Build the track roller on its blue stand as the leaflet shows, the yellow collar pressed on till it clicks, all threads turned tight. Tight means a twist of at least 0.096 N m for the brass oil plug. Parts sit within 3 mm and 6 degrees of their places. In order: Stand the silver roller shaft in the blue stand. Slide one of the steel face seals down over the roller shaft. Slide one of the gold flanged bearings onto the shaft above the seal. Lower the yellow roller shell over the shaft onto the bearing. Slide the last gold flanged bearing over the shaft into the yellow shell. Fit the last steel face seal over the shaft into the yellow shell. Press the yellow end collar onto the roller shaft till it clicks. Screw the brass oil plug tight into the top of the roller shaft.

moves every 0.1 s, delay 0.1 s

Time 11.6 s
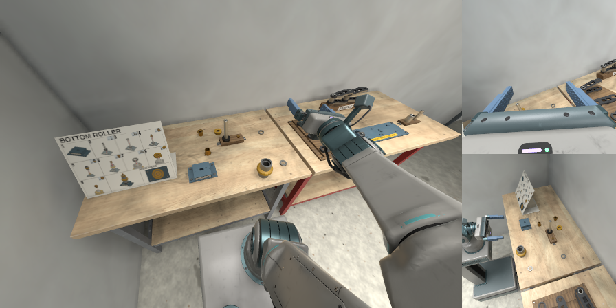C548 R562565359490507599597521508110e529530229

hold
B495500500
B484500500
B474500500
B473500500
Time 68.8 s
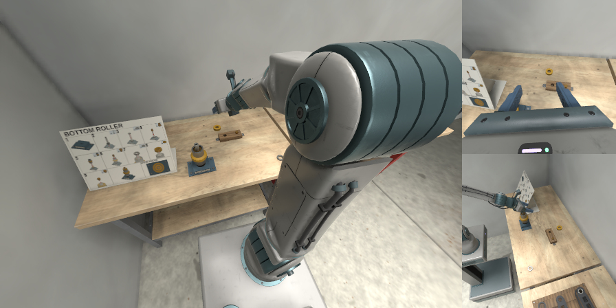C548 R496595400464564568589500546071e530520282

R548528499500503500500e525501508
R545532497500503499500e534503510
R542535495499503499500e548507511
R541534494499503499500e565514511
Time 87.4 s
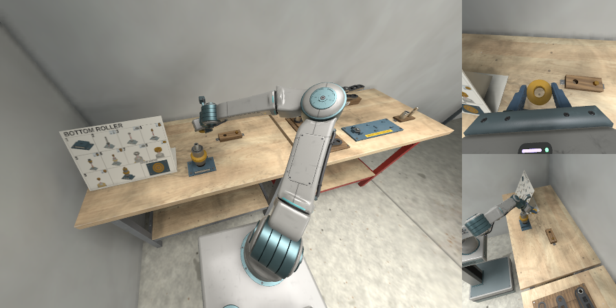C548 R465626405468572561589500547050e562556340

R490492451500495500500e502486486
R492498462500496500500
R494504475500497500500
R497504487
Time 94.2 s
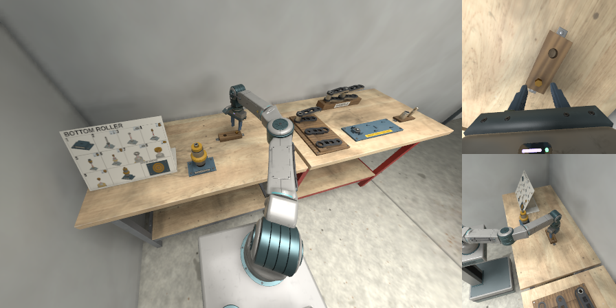C548 R512658444500600500429500570047e550600365

R503525501
R501520500
R500511500
hold
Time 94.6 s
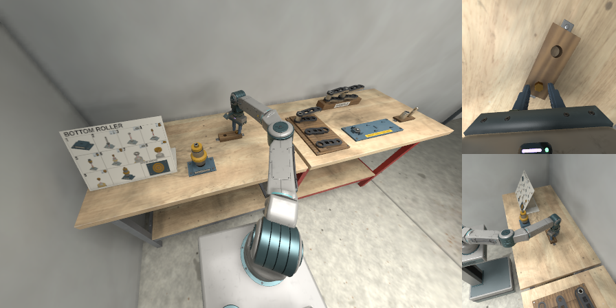C548 R513667444500600500429500570036e551605365

hold
R500500499500500500494
hold
hold
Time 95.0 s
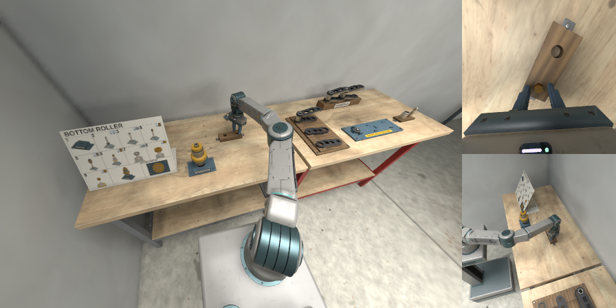C548 R513668444500600500429500570034e551605365

hold
R500499500500500500470
hold
hold
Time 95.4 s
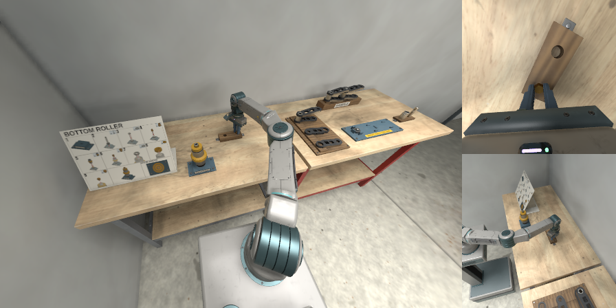C548 R513668444500600500429500570017e551605365

R500500500
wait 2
R499487499500498500500
R497473496500494500500
R491463488500483500500
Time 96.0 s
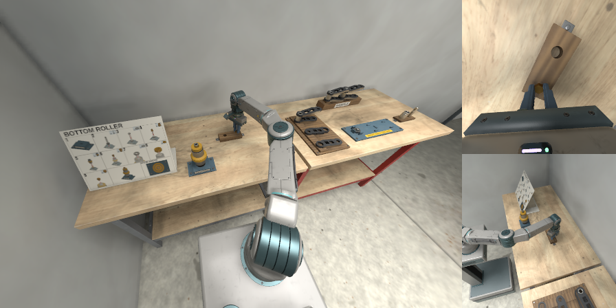C549 R513664444500600501427500568017e551604365

R484461479500472500500
R480461474500467500500e509479494
R479462472499466500500e507483494
R476466470499470500500
